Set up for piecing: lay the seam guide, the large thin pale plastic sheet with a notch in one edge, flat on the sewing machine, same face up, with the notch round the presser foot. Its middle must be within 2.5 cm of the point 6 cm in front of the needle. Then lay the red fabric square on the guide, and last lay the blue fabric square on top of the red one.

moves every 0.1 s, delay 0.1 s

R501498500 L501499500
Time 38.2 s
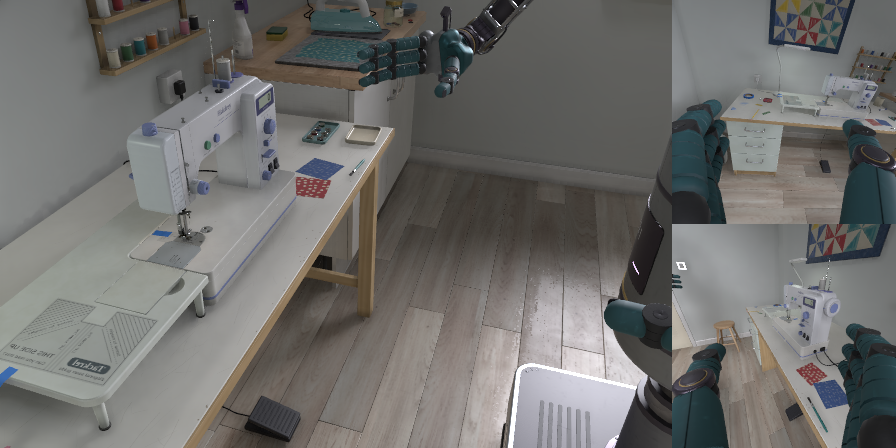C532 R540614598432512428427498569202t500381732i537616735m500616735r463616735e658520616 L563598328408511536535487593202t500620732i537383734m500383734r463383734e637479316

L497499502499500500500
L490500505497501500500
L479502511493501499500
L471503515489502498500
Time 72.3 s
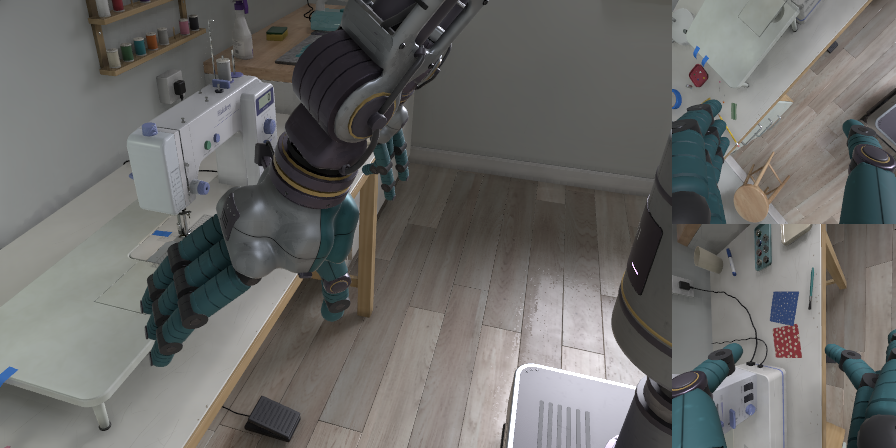C532 R504646573460576551577558474145t500412732i537664706m500585735r463664706e607510583 L473622388466592518587524542202t500620732i537383735m500384735r463383734e581461383

hold
R501504502 L508497499500499500500
R501511503 L515497497500498500500
R502522504 L524497493500497500500
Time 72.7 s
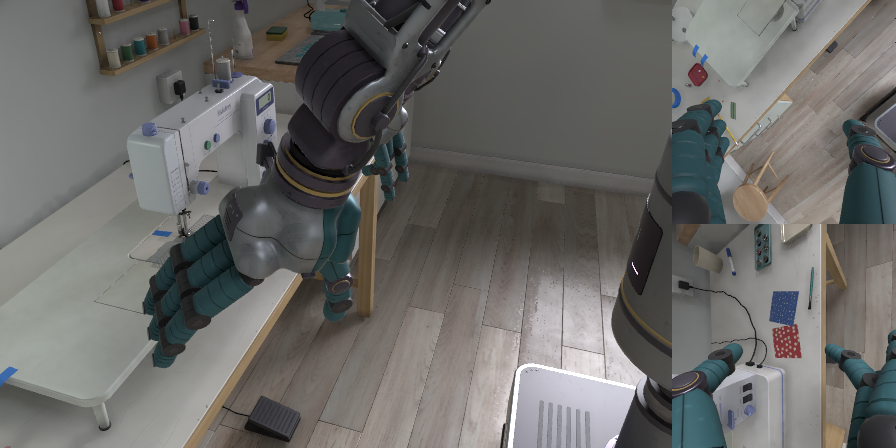C532 R504648573460576551577558474145t500412732i537664706m500585735r463664706e607511583 L475622388466592518587523543202t500620732i537383735m500384735r463383734e581461383

R501528505 L532497490501496500500
R502536505 L541497488501494499500
R502539504 L547496487502493499500
R502541503 L550496486502492498500
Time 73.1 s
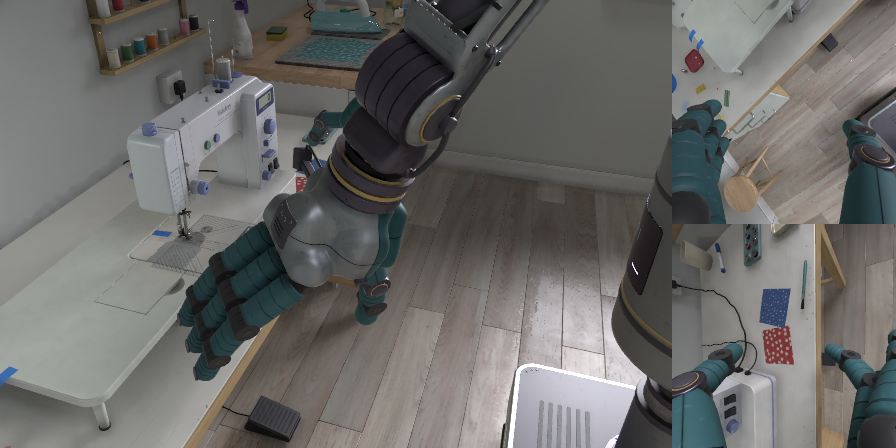C532 R504661575460576552577558474145t500412732i537664706m500585735r463664706e603519584 L488621383464592516584524549202t500620732i537383735m500384735r463383734e589456379

R502541502500499501500e491537501 L551496484502491498500
R501539501e493538502 L551497485502491497500
R502537501e493536500 L551498485502491497500
R501528501 L550497485503492497500
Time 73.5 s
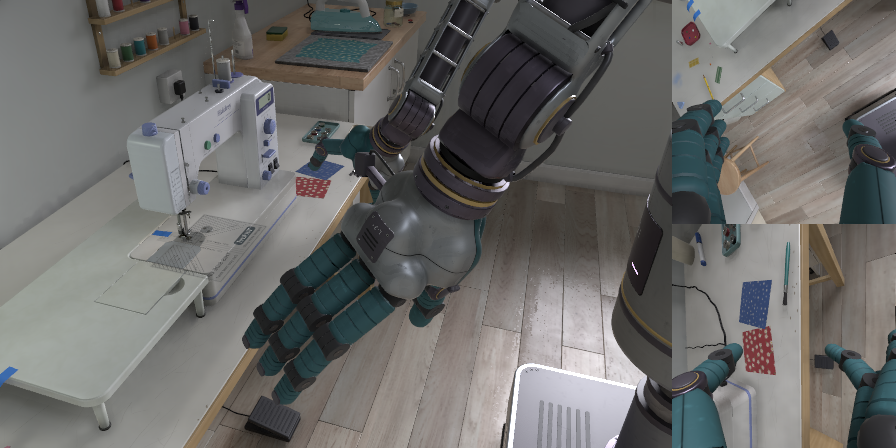C532 R504680576460575552577559474145t500412732i537664706m500585735r463664706e599536584 L512620377463592513575522562202t500620732i537383735m500384735r463383734e607448372

R501521500 L548498485503492497500
R501513500 L543498487502494497500
R502510499 L536499490501496498500
L526500493501497498500
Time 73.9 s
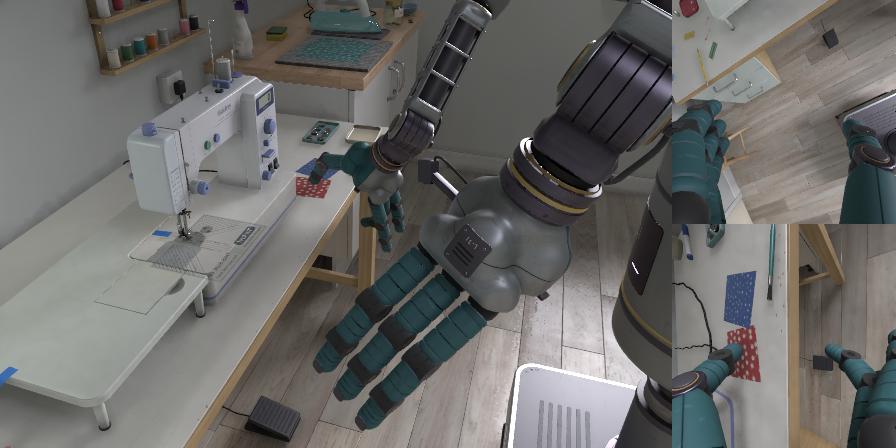C532 R504687576460575552577559474145t500412732i537664706m500585735r463664706e598541583 L527619372463592512570519569202t500620732i537383735m500384735r463383734e618444369

R501500501 L518501495
L509501497
hold
hold
